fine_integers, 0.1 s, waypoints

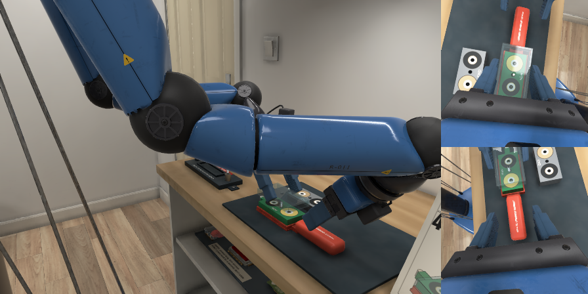R 493 -243 66, -8 67 -74, 99 12 0, 62. L 480 -123 66, 8 -62 -78, -99 -12 0, 56. Base. Camera 123 -668 364, 36 88 -30, 92 -38 -2
49311,-24308,6649,-16635,-18832,-6440,6222,48030,-12294,6620,19568,-17332,6899,5571,0,0,0

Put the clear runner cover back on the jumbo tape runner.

49290,-24383,3428,-16685,-18916,-6420,5222,47916,-12362,4855,19601,-17327,6838,4574,35,-5,1
